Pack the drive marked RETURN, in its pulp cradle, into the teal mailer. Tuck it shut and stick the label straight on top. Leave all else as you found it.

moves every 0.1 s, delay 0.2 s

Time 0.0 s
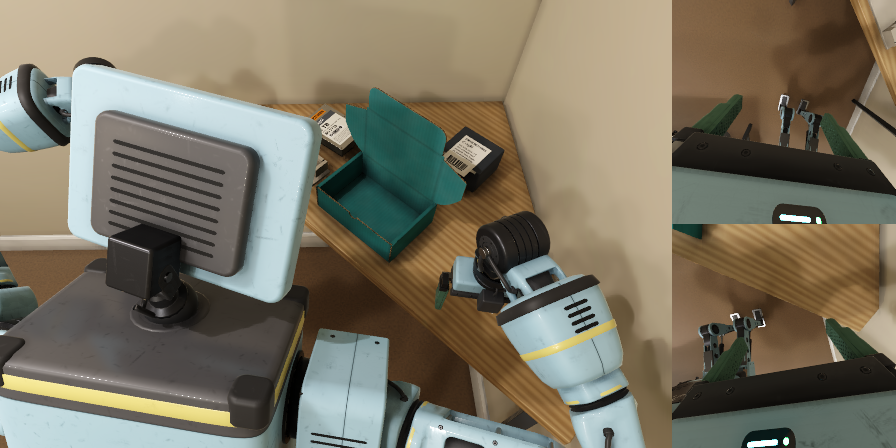C556 R555689329501600500599499486110e578655258 L400683396500600500599500486110e331643365

hold
B501501496
B504504486
B508508473
B511511460
B515514449
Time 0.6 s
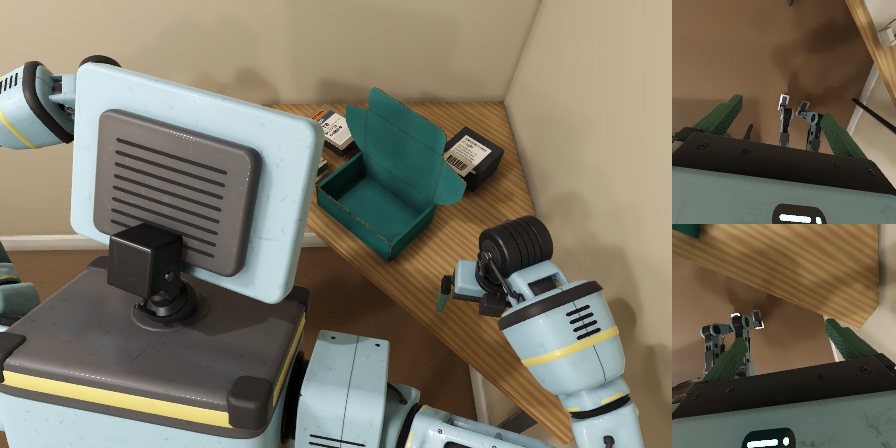C556 R556689325501600500598500482110e576655254 L404683399500600500598500482110e333643372

B517516440
B519518433
B521519428
B522520426
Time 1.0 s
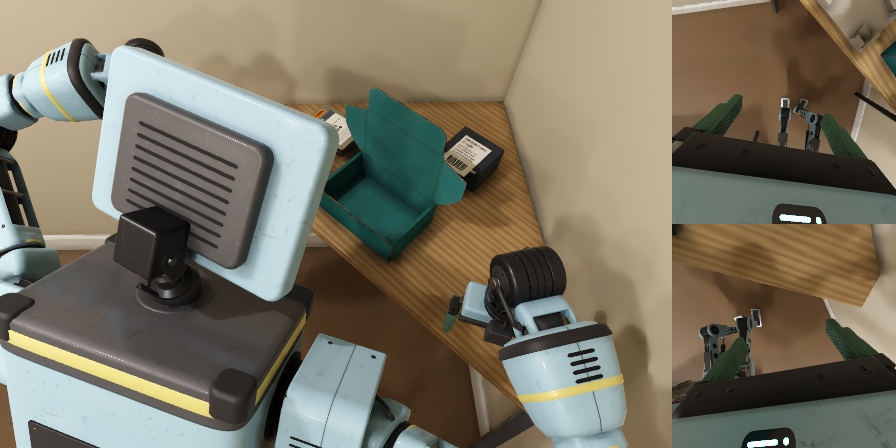C556 R558689314501600500595500468110e568655243 L418683410500600500594500467110e342643389

B522519426
B520518430
B518517436
B516515444
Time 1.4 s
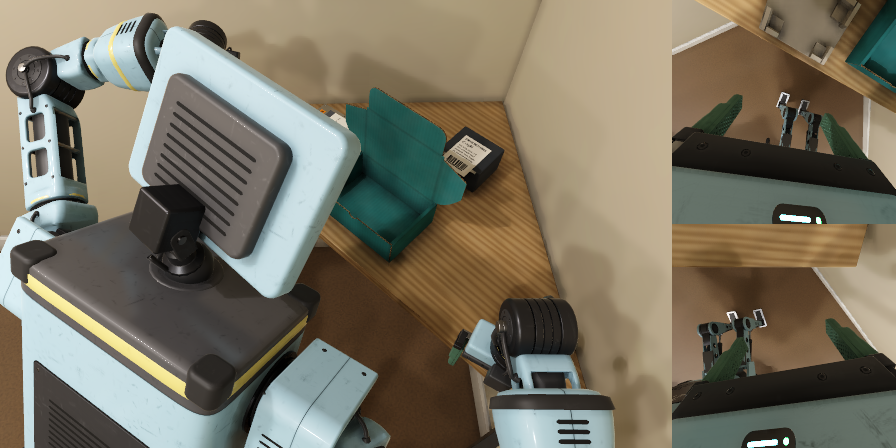C556 R556689297501600500585499447110e551655225 L442683422500600499585500447110e363643419

B513512455
B510509467
B506506479
hold
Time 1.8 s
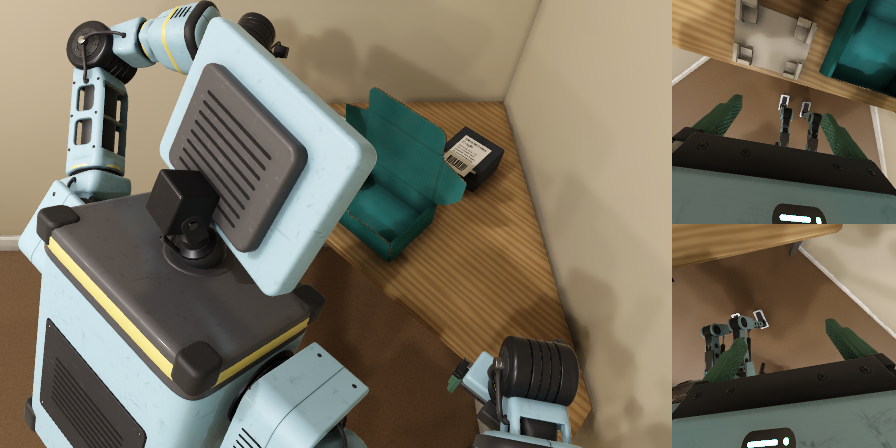C556 R553689285501600500576499435110e535655214 L460683427500600499575500434110e384643437

hold
hold
hold
hold
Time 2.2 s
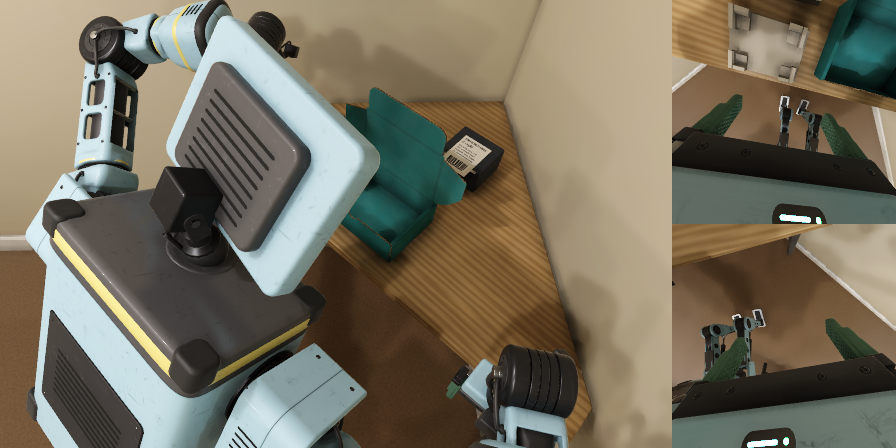C556 R553689283501600500574499433110e531655213 L463683427500600500574500432110e388643441

hold
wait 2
R501500501
R502501503501500501500
R503503506502501502500e507508502
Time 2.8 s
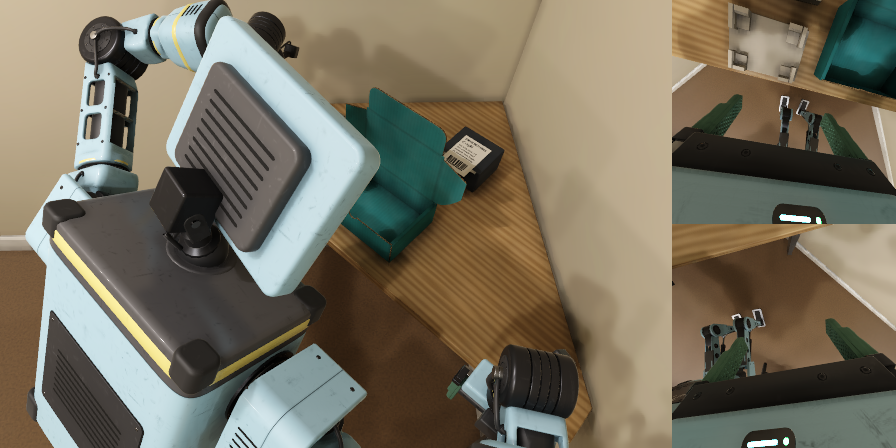C556 R553689283501600500574499433110e532655213 L463683427500600500574500432110e388643441

R505505509503501502500e511513504
R507506513504502502500e514515506
R507507516505502503500e517517510
R508507520505501504500e519518511
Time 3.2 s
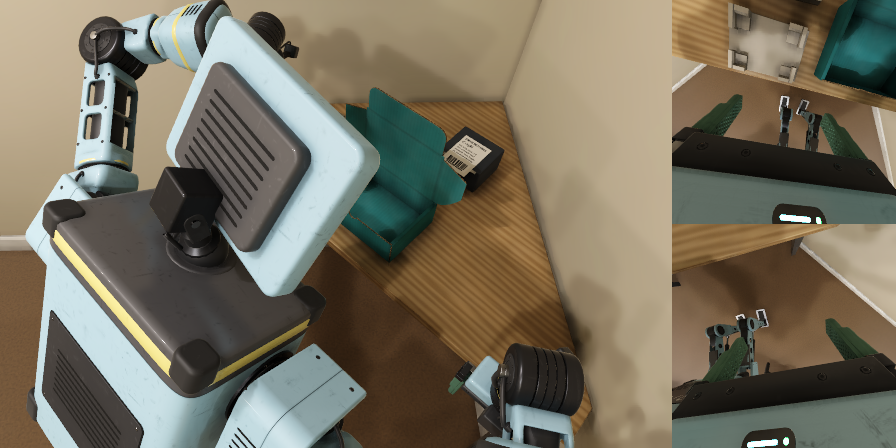C556 R554690286498600503573503432110e535658214 L463683427500600500574500432110e388643441

R509508524505501505500e523521516
R508509528505501505500e525522520
R508509532505501505500e525521524
R507508536504501505500e526520529
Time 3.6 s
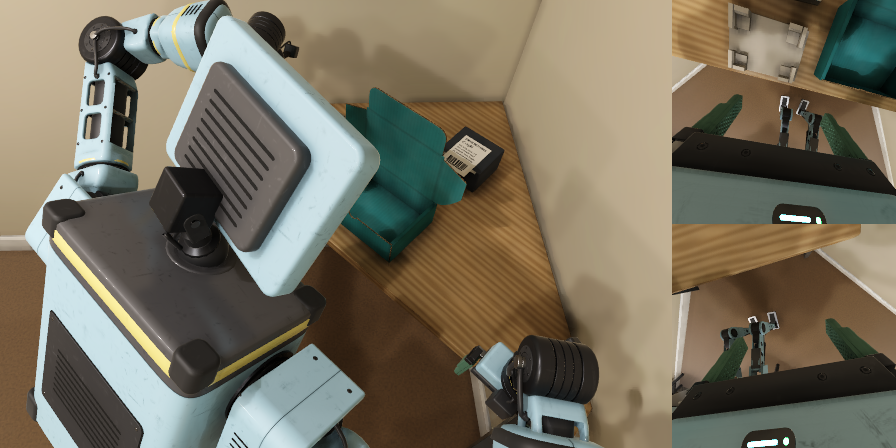C556 R558693295492599510571512431110e543666220 L463683427500600500574500432110e388643441

R505508540503500505500e528518534
R503506542502500504500e526514537
R501505545501499503500e524508540
R498503546500499502500e522506543
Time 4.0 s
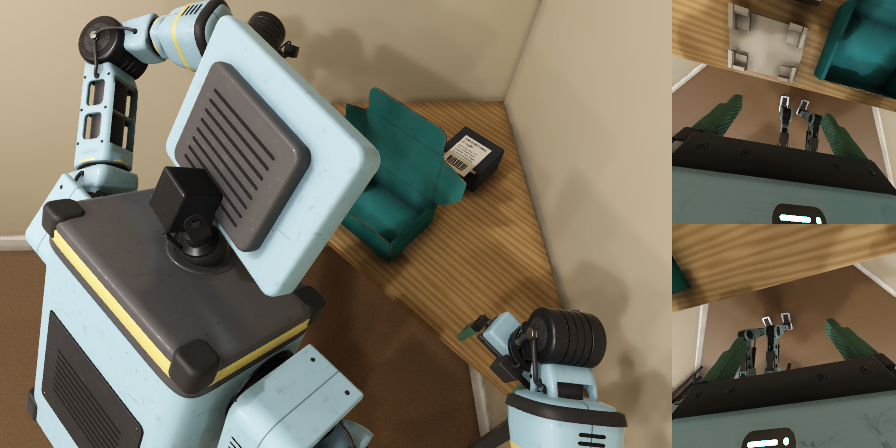C556 R560697310485598516570522432110e554675233 L463683427500600500574500432110e388643441

R495502546499499502500e520504548
R493501546497498500500e517499548
R491499545497498498500e513493547
R489498544497499497500e510492548
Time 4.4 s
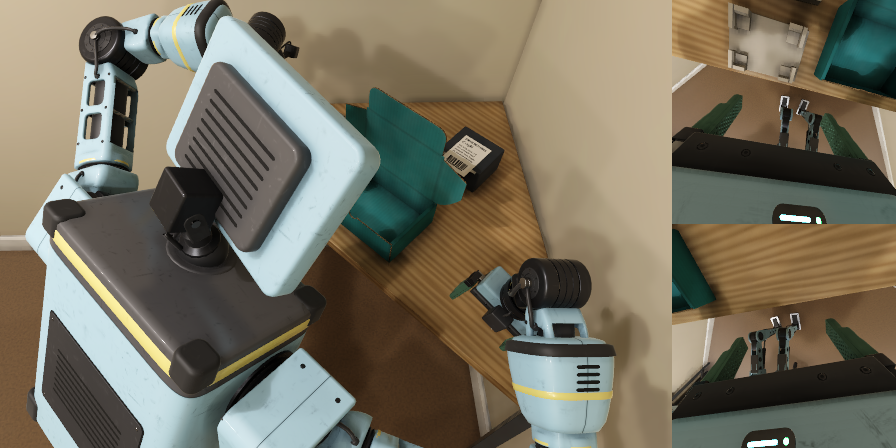C556 R559698330480597515569525432110e564678253 L463683427500600500574500432110e388643441

R489498540496499496500e506489546
R488496537496499495500e503487543
R488495534497499495500e500484540
R488497530496500495500e498485537
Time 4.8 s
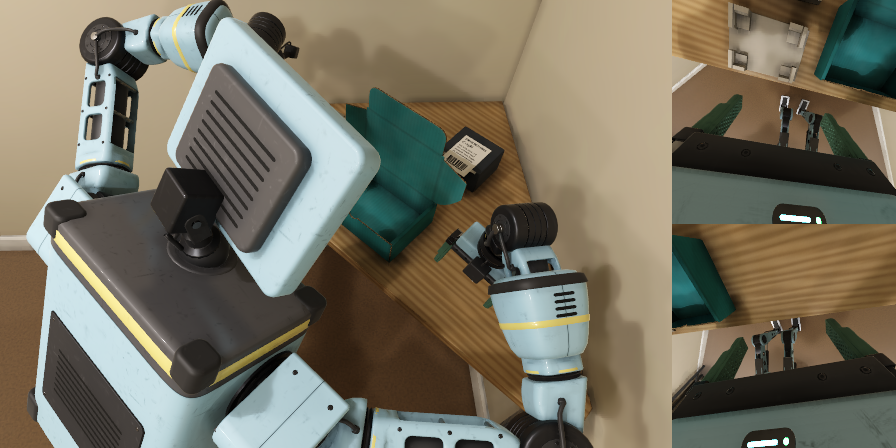C556 R554697351485599508572516433110e568673279 L463682427500600500574500432110e388642441

R489496527497500494500e497486531
R490497522498500494500e496487527
R492497517498500495500e496490521
R494496513498500496500e497491517
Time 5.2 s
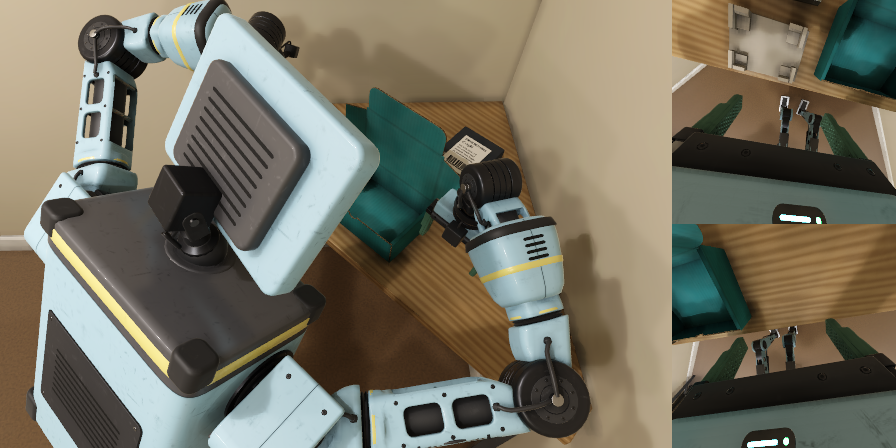C556 R549695363492600503573507432110e567668290 L463683427500600500574500432110e388643441

R496498509499500497500e497494511
R497499506500500498500e498496507
R498500503500500499500
hold
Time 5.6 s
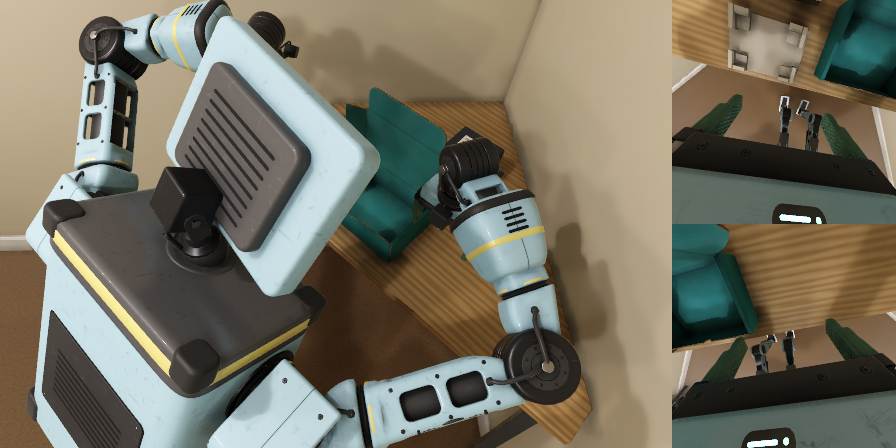C556 R546694369499600500573501432110e565664298 L463683427500600500574500432110e388643441

hold
L494506507500500500460
L488512515500500500460
L482519523500500500460
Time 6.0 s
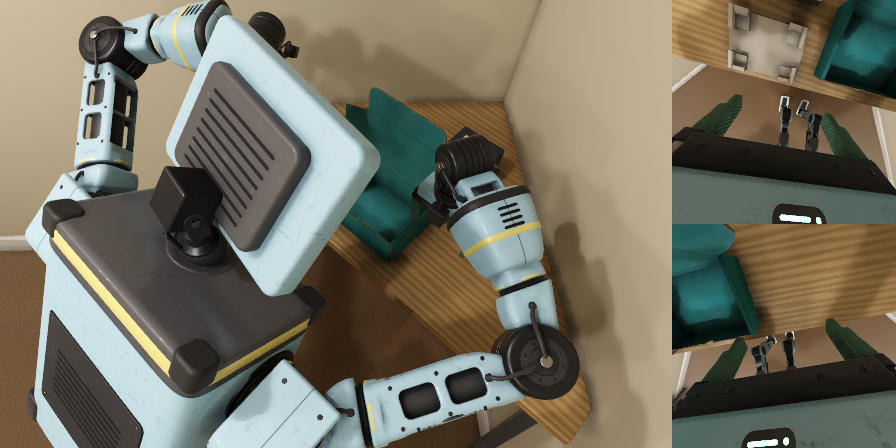C556 R546694370500600500573500432110e565663299 L463683427500600500574500432110e388643441

R500500500 L478523529500500500460
L475525532500500500460
L475526531500500500470e472517500
L476526531
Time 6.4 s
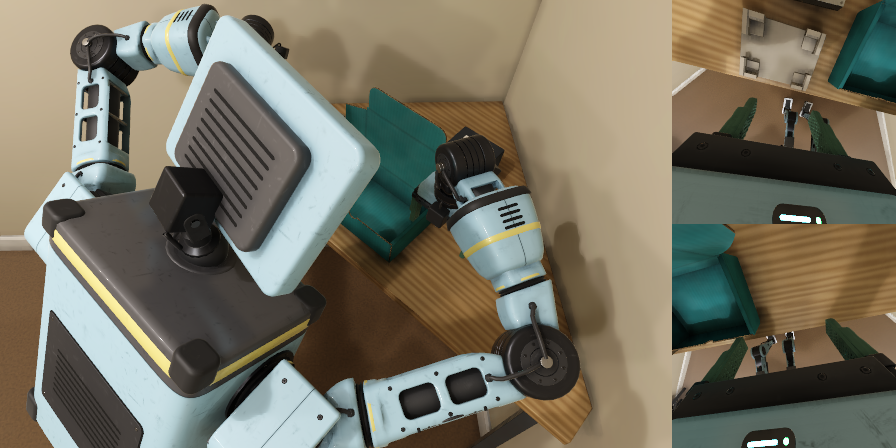C556 R546694370500600500573500432110e565664299 L456690436500600500574500432066e380650442

L476525531
L477523529
L479521526
L485516520
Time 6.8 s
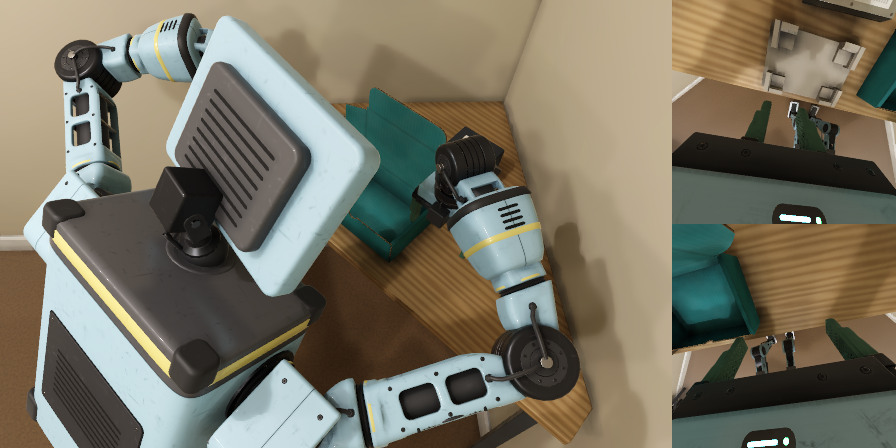C556 R546694369500600500573500432110e565664299 L445702450500600499574499432036e368658442

L491509512
L496504505
hold
hold
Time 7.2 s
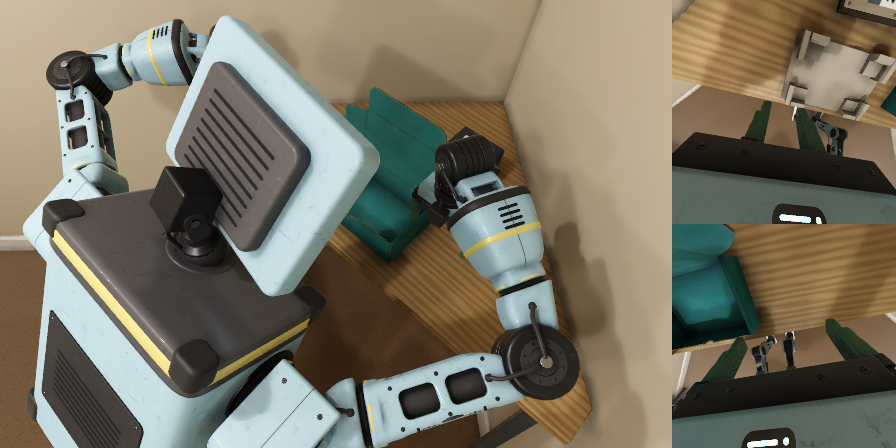C556 R546694370500600500573500432110e565664299 L438709459500600499574499432036e362662441

hold
hold
L503511498500501500500
L506523496e502502501
L508533495500501500500
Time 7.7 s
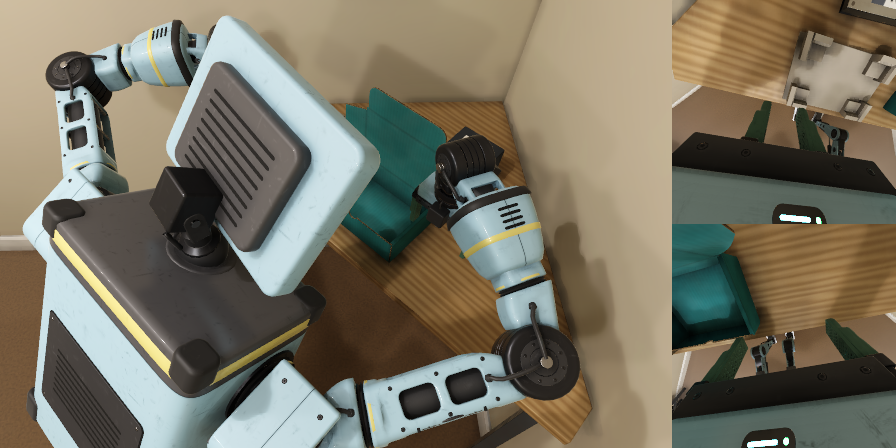C556 R546694369500600500573500432110e565664299 L437710459500600500573500432036e362663441

L509536495
L506532496500501500500
L503524498
L501518499
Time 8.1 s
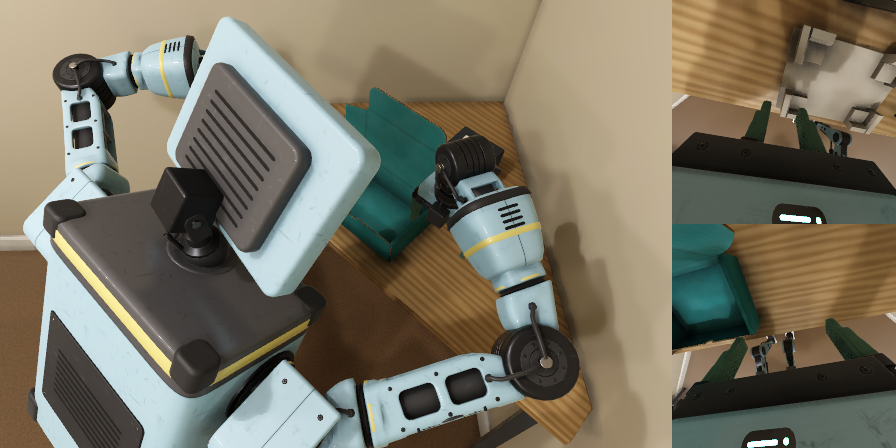C556 R546694369500600500573500432110e565664299 L440722457500600500573500431036e364665442

L500514499
L500508500
hold
hold
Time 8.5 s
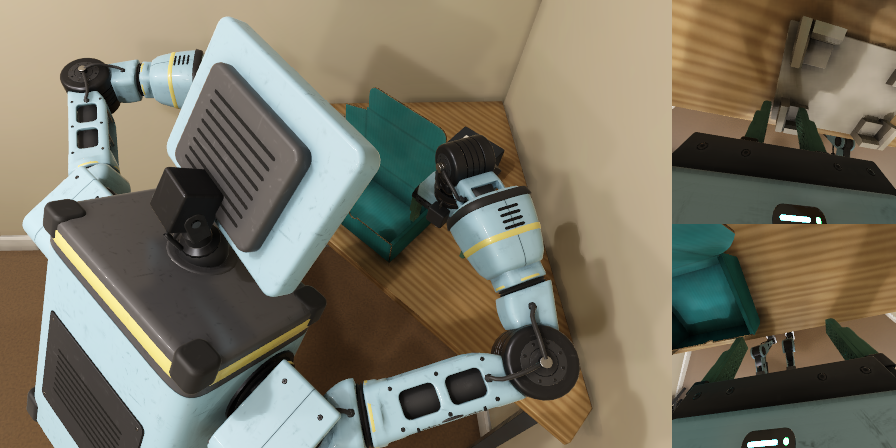C556 R546694369500600500573500432110e565664299 L441732456500600500572500431036e365668443

L500500500500500500464
hold
hold
hold
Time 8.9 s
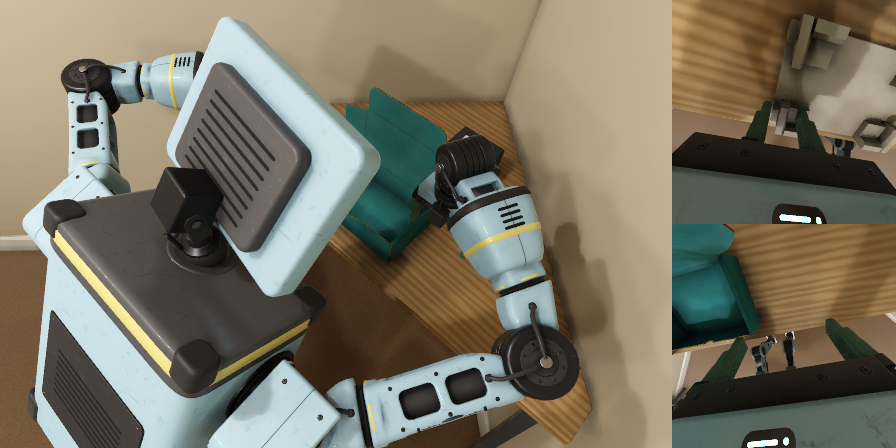C556 R546694369500600500573500432110e565664299 L441732456500600500572500431027e365668443

hold
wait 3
L500488500
L501475500
L502463498
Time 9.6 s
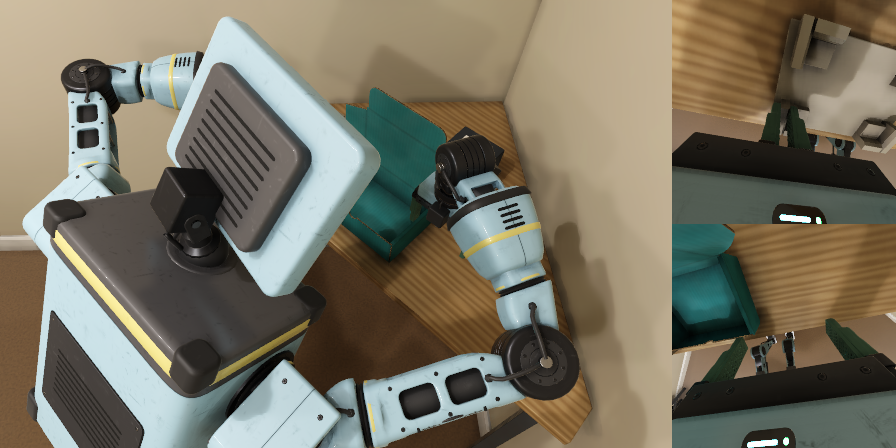C556 R546694369500600500573500432110e565664299 L441732456500600500572500431011e365668443

L505456496e504483499
L515458488e513480501
L526468480e523481503
L534482474
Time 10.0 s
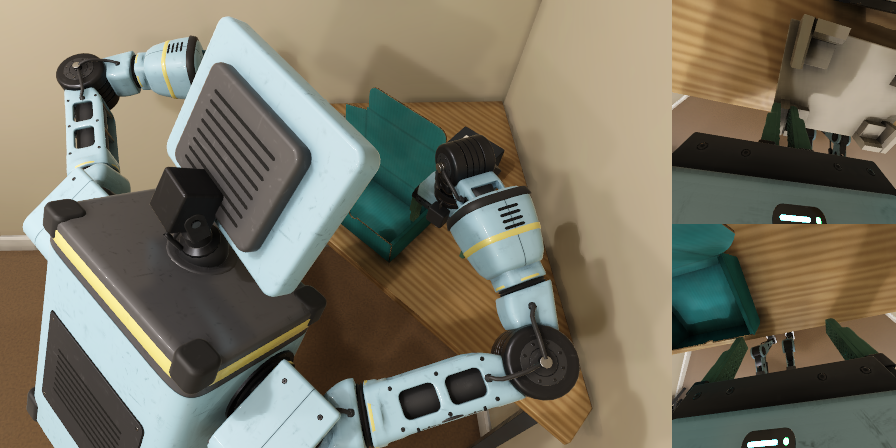C556 R546694370500600500573500432110e565664299 L442717456500600500572500431011e366664442

L538493471500500500500
L540499469
L540500469e540491501
L539501470e540489498
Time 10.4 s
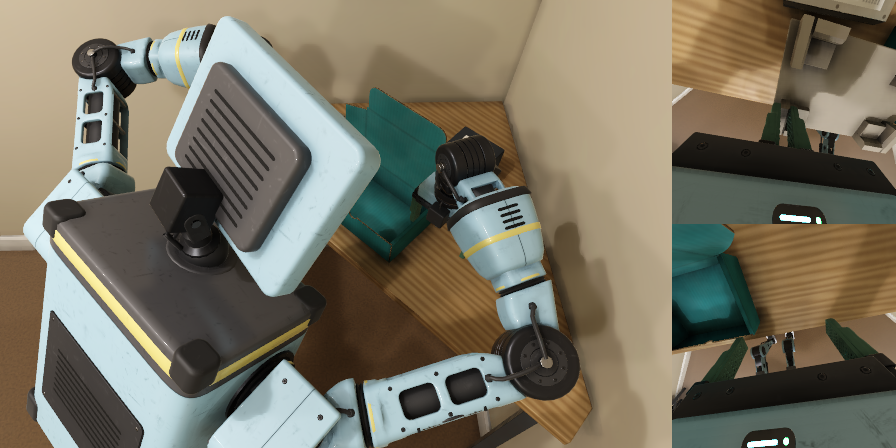C556 R546694369500600500573500432110e565664299 L458708444499600500572501431011e383656445

L539500469500499499500
L540500469
L540500470
L537501471
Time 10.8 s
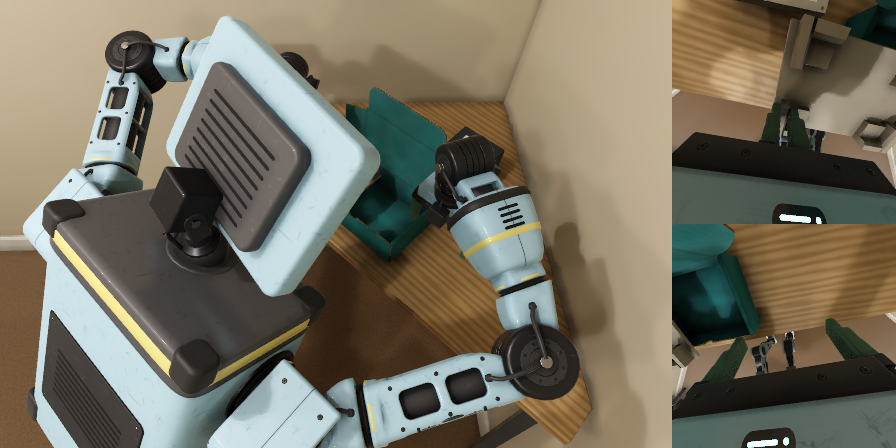C556 R546694369500600500573500432110e565664299 L476708430500600500573500432011e402652444

L534500473
L525500480e527496490
L515500488e516496493
L507500495
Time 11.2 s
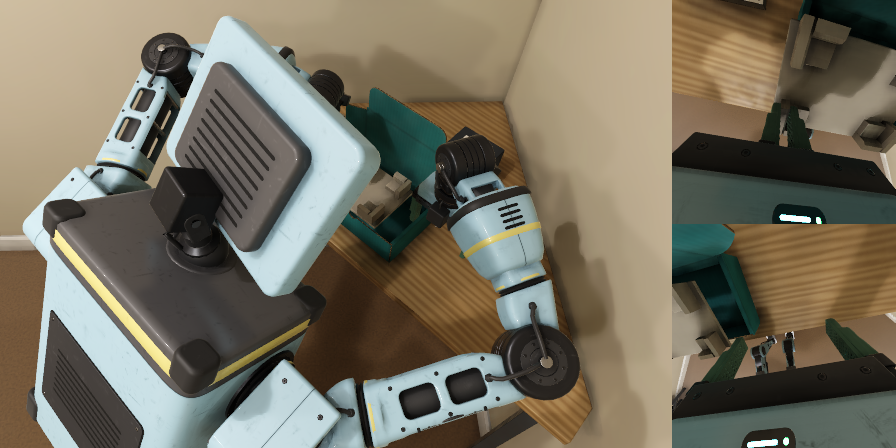C556 R546694369500600500573500432110e565664299 L491708420500600500573500432011e416652440

hold
hold
hold
hold
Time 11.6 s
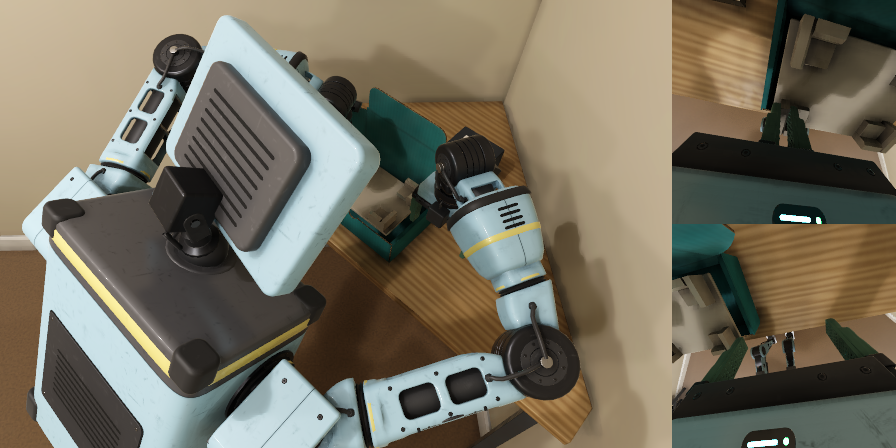C556 R546694370500600500573500432110e565664299 L495708416500600500573500432011e420651439

L506505503
L511513507
L509523505
L504529503
L501532501
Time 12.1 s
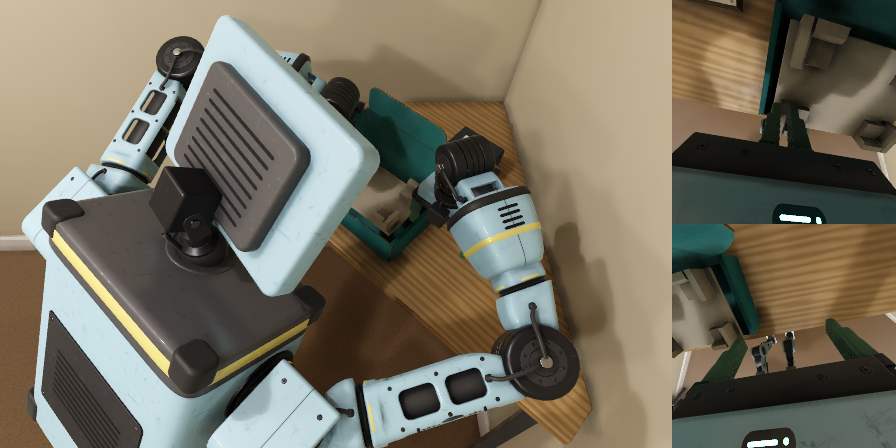C556 R546694369500600500573500432110e565663299 L498712418500600500573500432011e423654439

L500532500
L500526500e502509501
L500519500
L500514500
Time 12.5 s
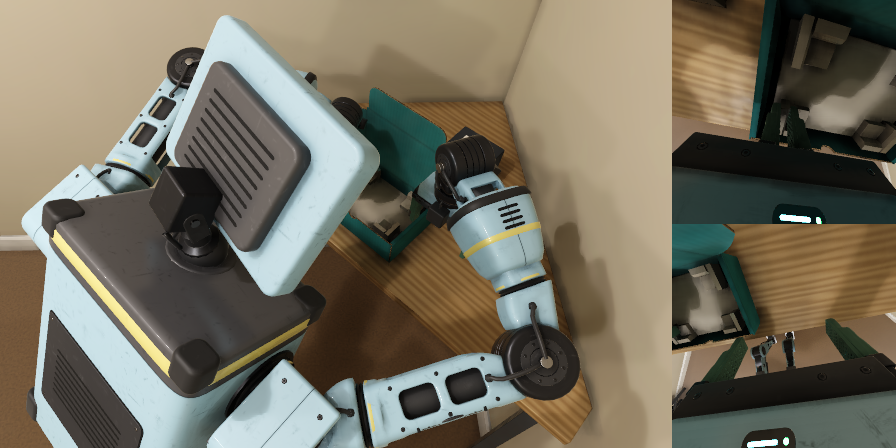C556 R546694370500600500573500432110e565664299 L498726419500600500573500431011e424660439

L500511500
L500506500
hold
hold
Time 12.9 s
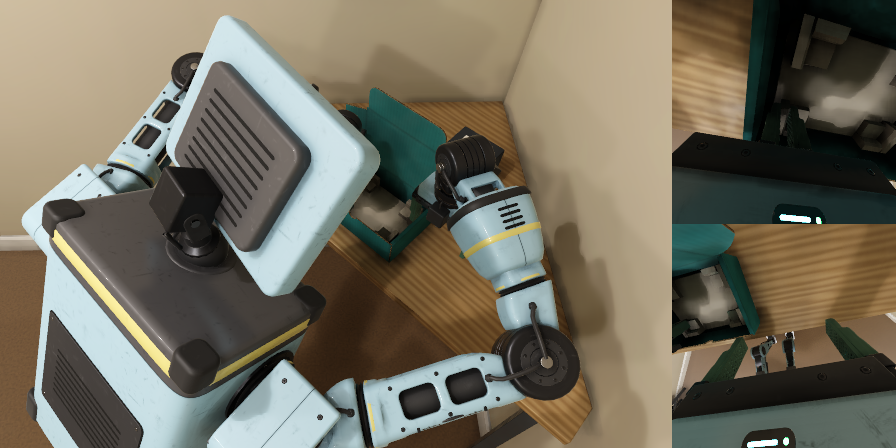C556 R546694369500600500573500432110e565663299 L498731419500600500573500431011e425662440

L500500500
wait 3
L500500500500500500510
hold
hold
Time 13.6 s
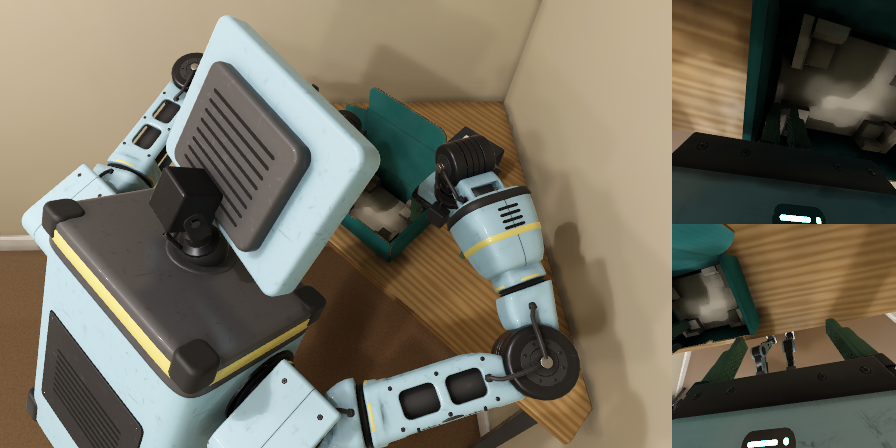C556 R546694369500600500573500432110e565664299 L498731419500600500573500431012e424662440

hold
L500496500
L500485500
L499472500
L498460501
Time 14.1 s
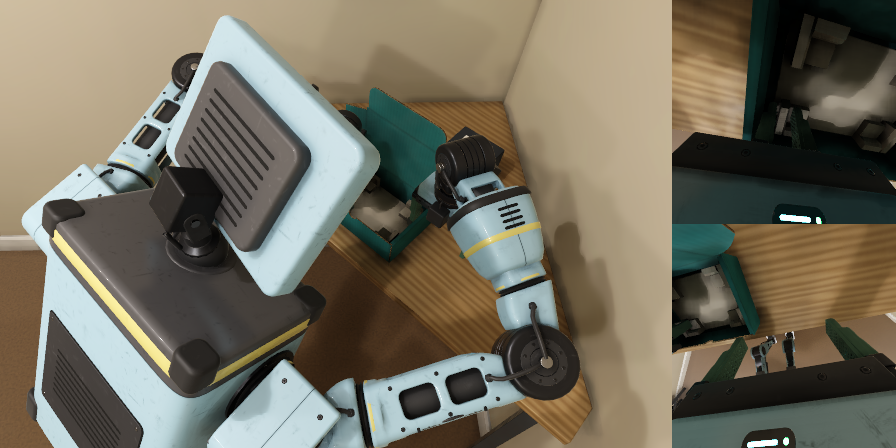C556 R546694370500600500573500432110e565664299 L498731419500600500573500431021e424662440

L496459504500498500540
L491470510500492500540
L486486516500487501540e482490504
L482495521500483500540e479494506
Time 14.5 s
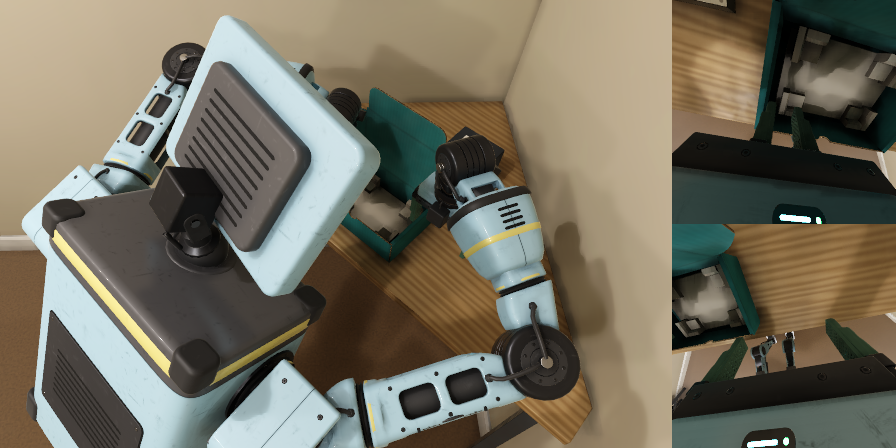C556 R546694369500600500573500432110e565663299 L497715419500600500574500432031e422655439

L480499523500482500540e478498507
L479500524500482500536
L480500524500481500500
L479500525500481500500
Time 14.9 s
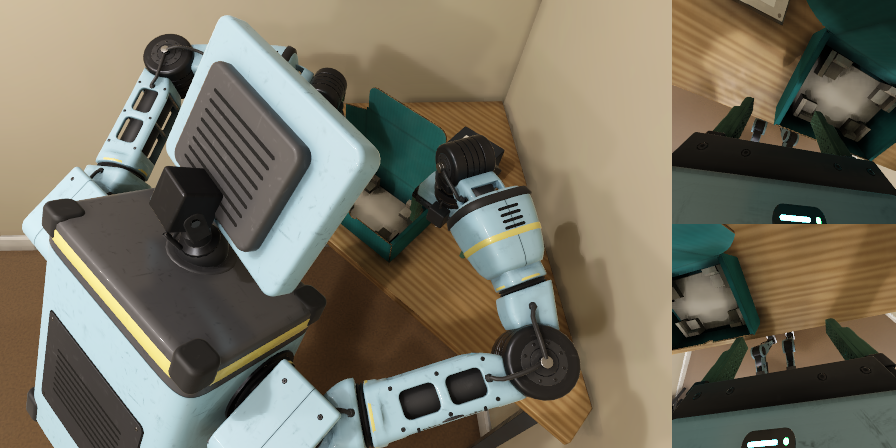C556 R546694370500600500573500432110e565663299 L490711428500600500588500452088e413653441

L479500524500481500500
L479500524500481500500
L480500524500482501500e480499502
L480501524500481501500e481498501
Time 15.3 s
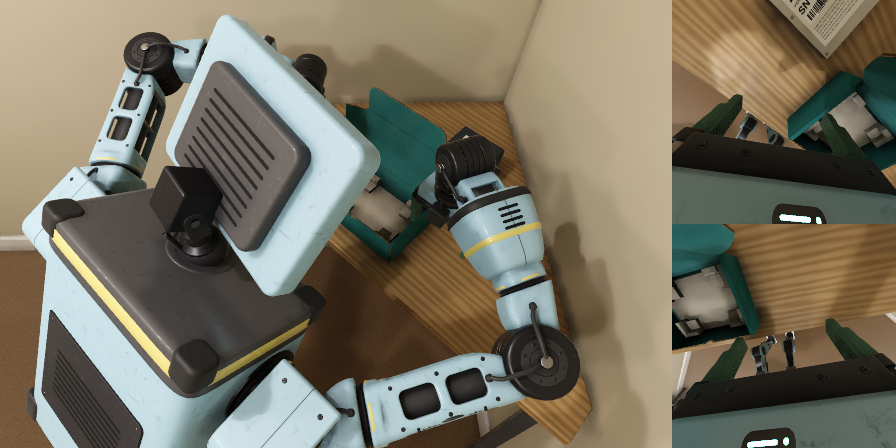C556 R546694369500600500573500432110e565663299 L480711438501600500598500479110e402654444

L483500523500481500500
L487500523500482500500
L493501524500482500500
L500502523500481500500
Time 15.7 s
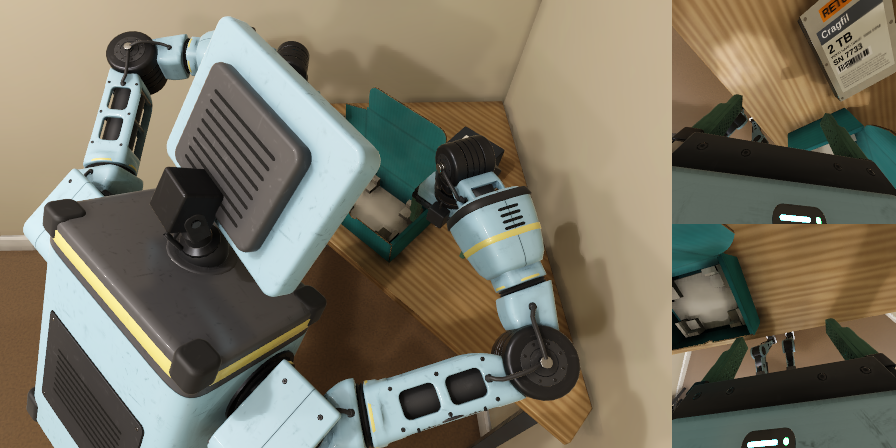C556 R546694369500600500573500432110e565664299 L472711448500600500600500508110e394654445

L506501522500481500500
L512501522500482500500
L517502522500482500500
L521502521500481500500
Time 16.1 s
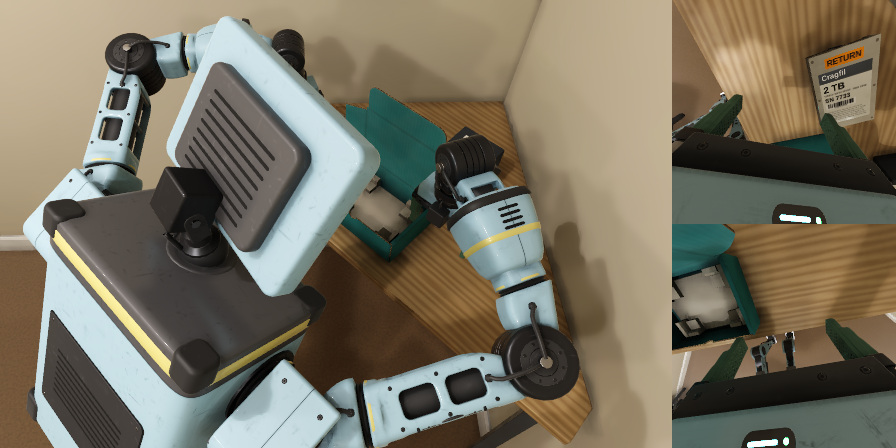C556 R546694370500600500573500432110e565664299 L471712459500600500593500536110e394655445

L523502522500481500500
L523502522501481500500
L522502520501482500500
L518501516501486500500e527502493
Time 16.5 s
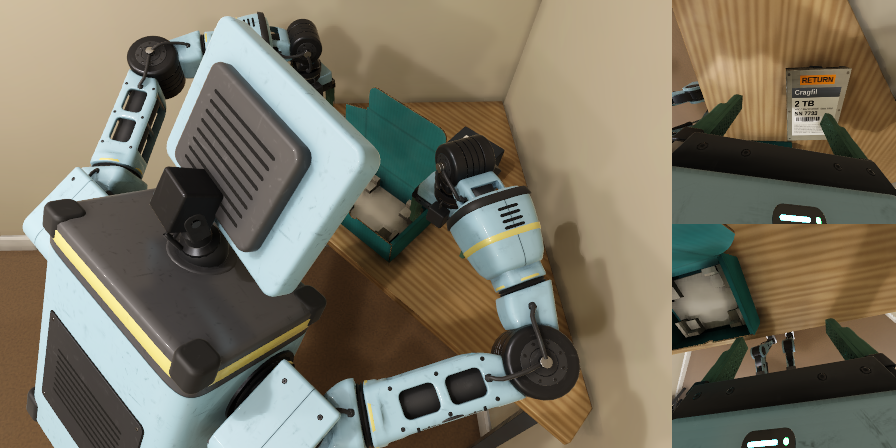C556 R546694369500600500573500432110e565664299 L479713469500600499580501560110e406656444

L512501511500491500500e518499493
Le509499497
L501500501501499500500
L500500500
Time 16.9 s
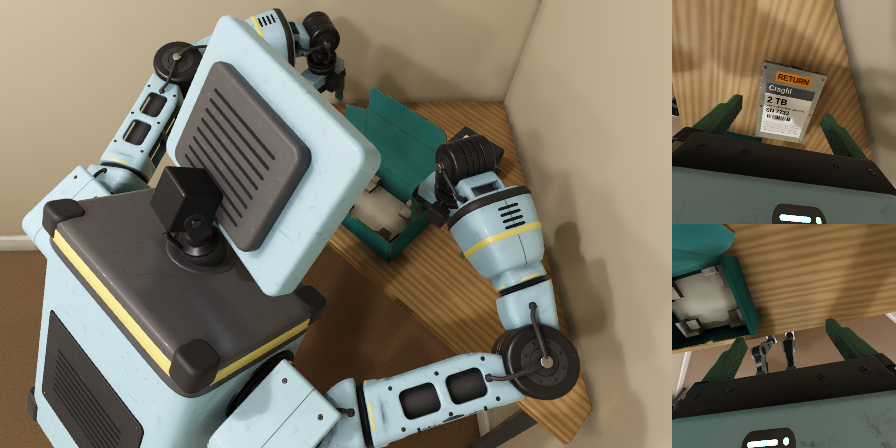C556 R546694370500600500573500432110e565663299 L487713476500600499565501576110e417657441

hold
hold
L506509497
L511518494
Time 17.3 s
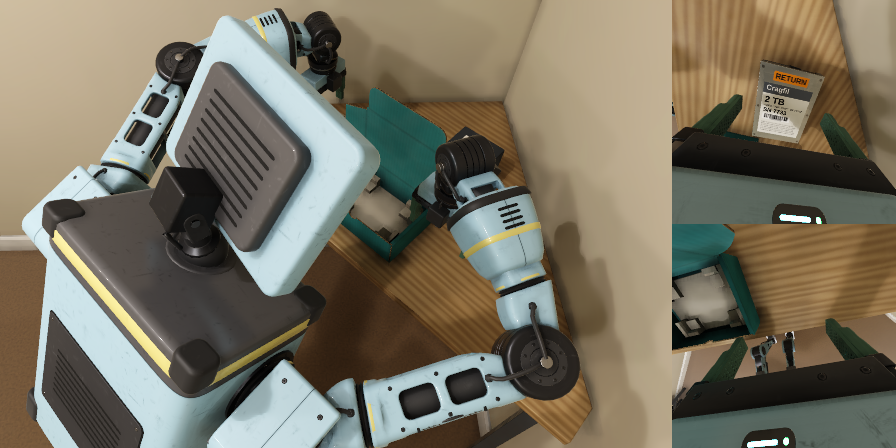C556 R546694369500600500573500432110e565664299 L487713476500600500564500577110e418657441

L512523493
L509523494
L505522496
L502520498
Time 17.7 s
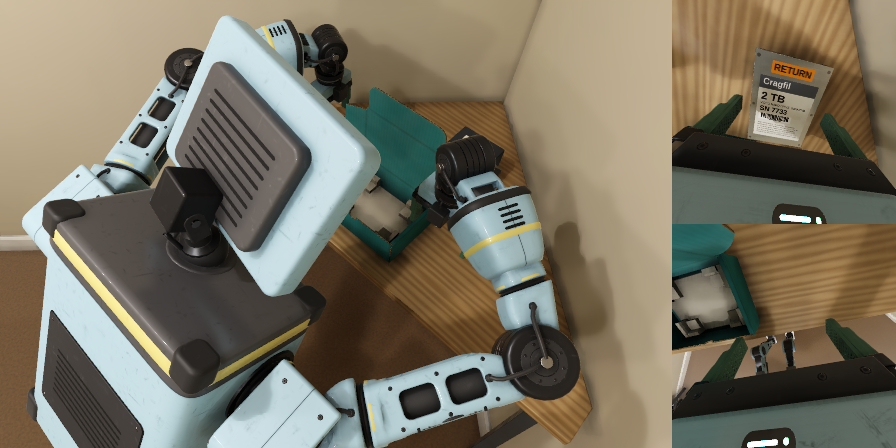C556 R546694369500600500573500432110e565664299 L491721474499600500564500577110e421660441

L501517500
L500515500
L500508500
hold
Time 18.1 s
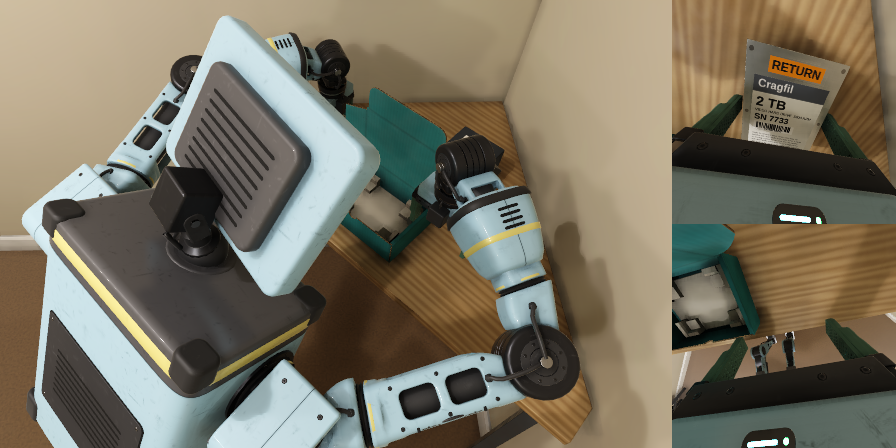C556 R546694370500600500573500432110e565664299 L492730473500600500564500577110e422666441

L500500500
L500500500500500500470
hold
hold
hold
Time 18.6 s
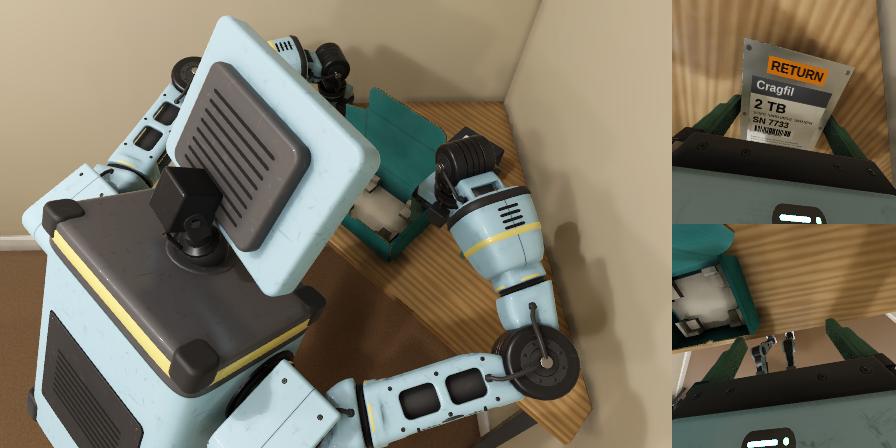C556 R546694369500600500573500432110e565664299 L492731473500600500564500577103e422666441

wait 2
L496489500500501500500
L490476500500502500500
L480464496500503499500
L470461488500505499500
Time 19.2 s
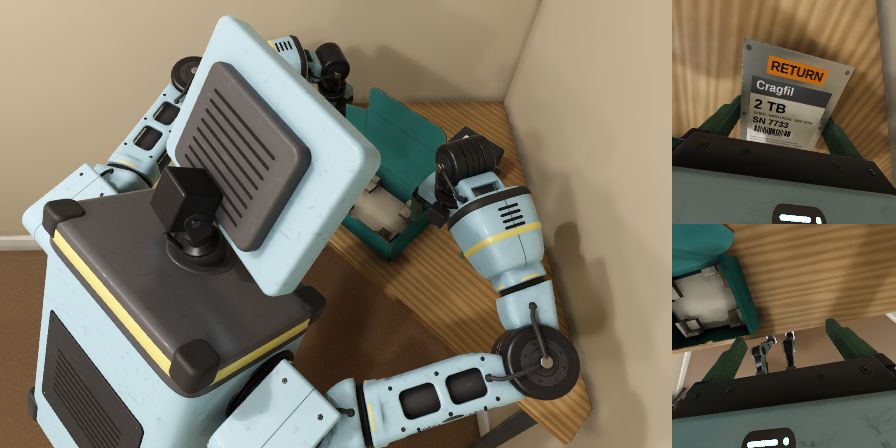C556 R546694370500600500573500432110e565664299 L491729473499600500565500576101e419663442

L464469477
L464481466e455483505
L474490457e467488502
L487491452e482492500
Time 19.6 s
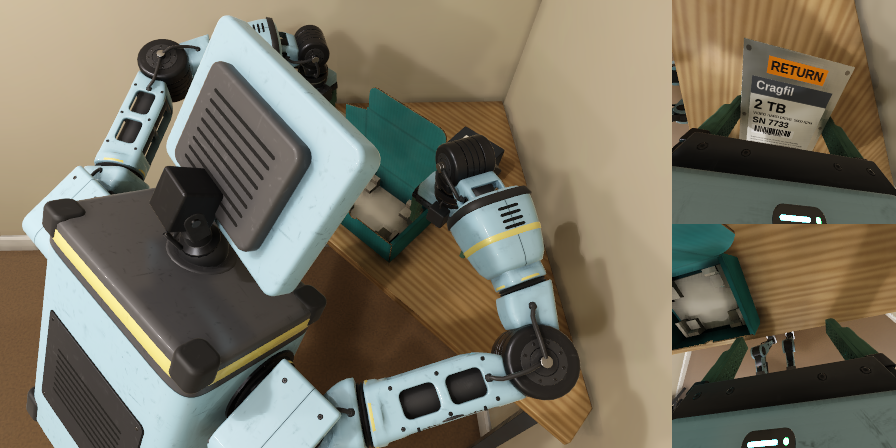C556 R546694370500600500573500432110e565664299 L480716468500600501568499573101e405657444

L508494454e505491497
L527496457e527493495
L537497459e538492492
L540498461
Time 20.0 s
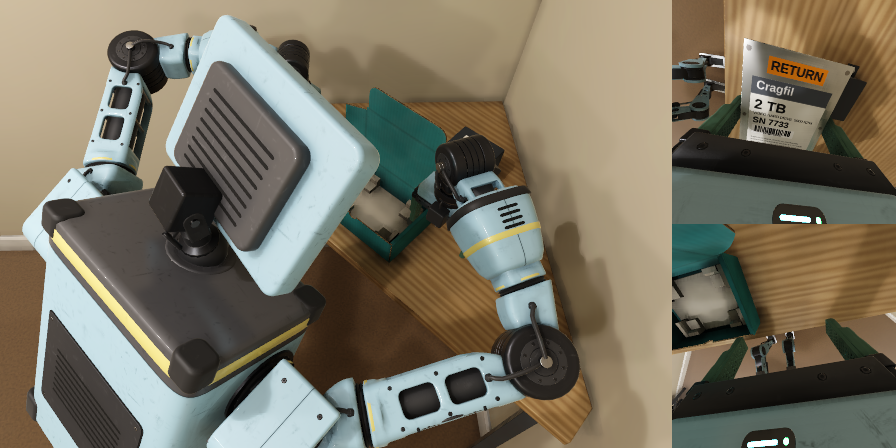C556 R546694370500600500573500432110e565664299 L476713446500600500568500573101e401652444

L539498463
L539498463
L540498464
L541497464e543496478
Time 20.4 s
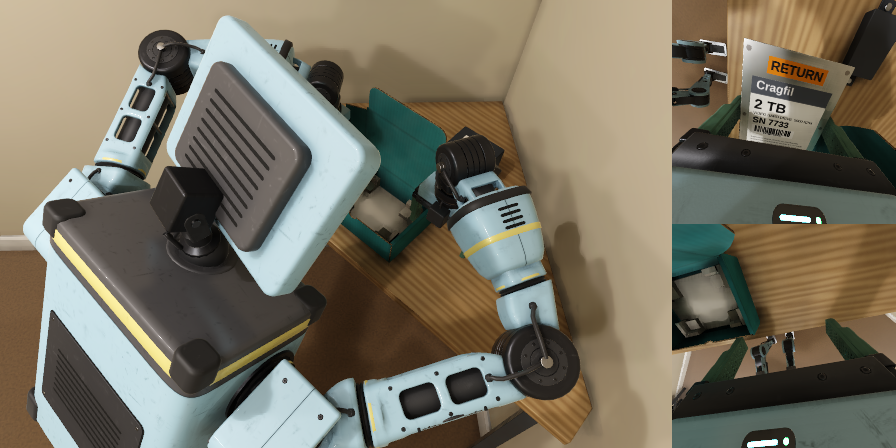C556 R546694370500600500573500432110e565664299 L494713430500600500568500573101e419650439

L539498465
L536498469
L527499477
L517497486
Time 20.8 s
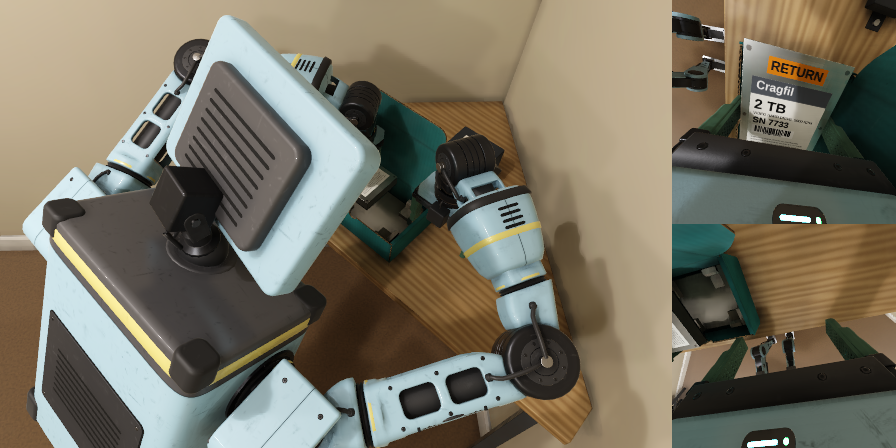C556 R546694370500600500573500432110e565663299 L509713417500600500568500573101e433650432

L507497494
L502498498
hold
hold
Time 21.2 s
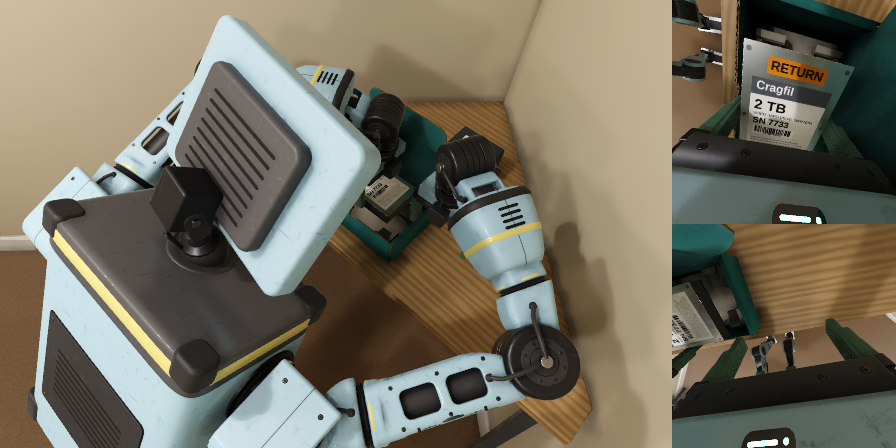C556 R546694370500600500573500432110e565663299 L518713410500600500568500573101e442651426

hold
L502507503
L504516505
L503523504
L502523501
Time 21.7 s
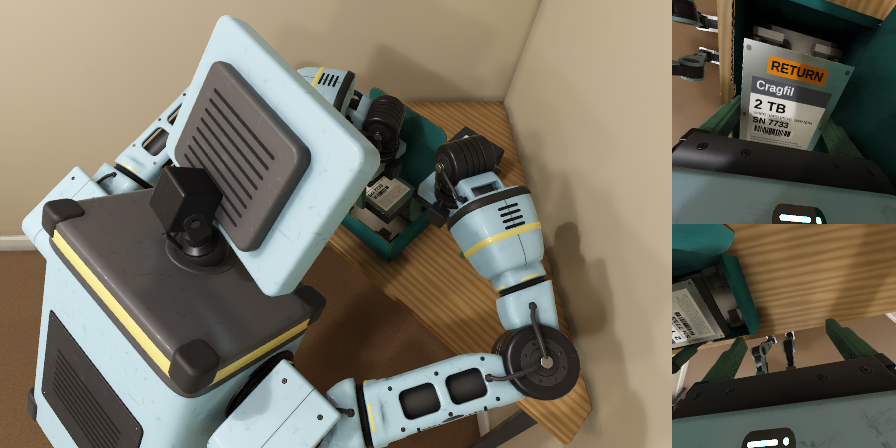C556 R546694369500600500573500432110e565663299 L519716410500600500568500573101e443652426

L500520499
L500514500
L500512500
L500511500
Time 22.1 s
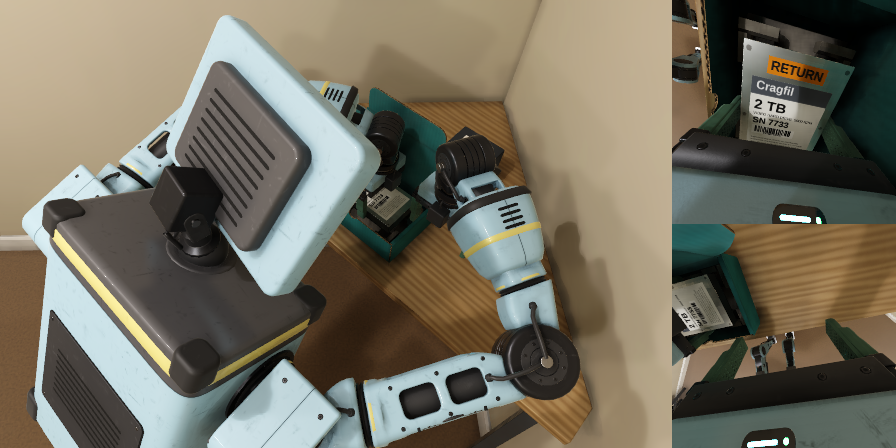C556 R546694370500600500573500432110e565663299 L519726411500600500568500573101e444658427

L500509499
L500507499
L500503500
hold
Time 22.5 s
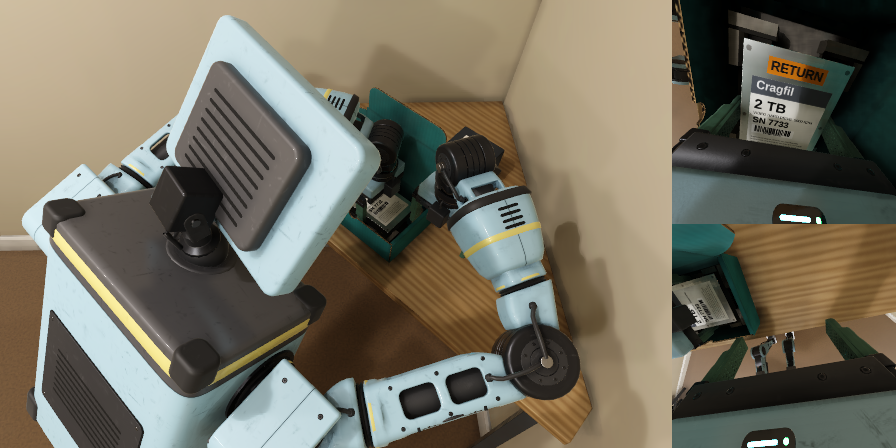C556 R546694370500600500573500432110e565663299 L519731411500600500568500573101e445661427

hold
L500498500500500500500
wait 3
L500500500500500500510
L500500500500500500507
hold
